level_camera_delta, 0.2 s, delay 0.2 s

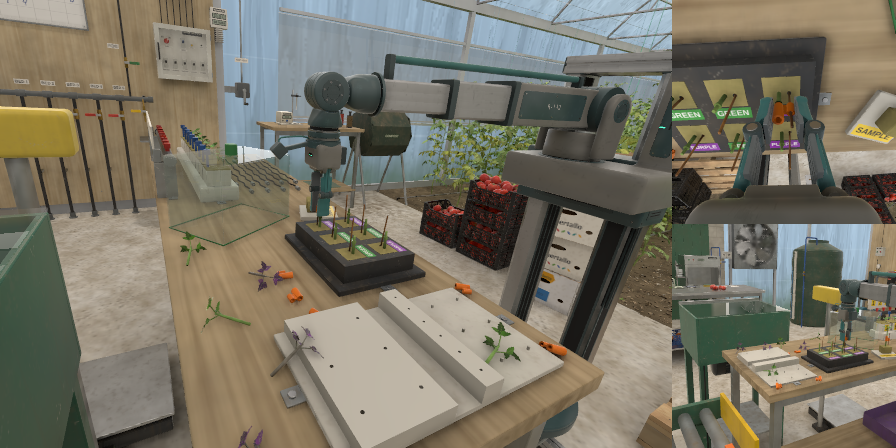R -19 224 696, 0 100 1, -47 -1 88, 22. Camera 1174, 2 35 94, 100 -7 0

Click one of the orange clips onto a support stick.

R500508500500500500491
